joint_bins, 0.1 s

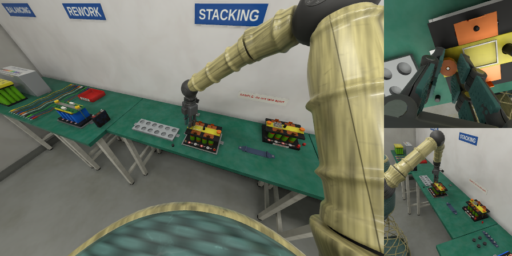R joints 127 -1 41 95 -43 -49 102, 714 124 106, 0 0 -100, -68 -74 0, 22. Torso joints 591. Camera 131 14 643, 70 12 -70, 17 -99 0

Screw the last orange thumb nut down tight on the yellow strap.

129 127 126 128 132 130 137 1 128
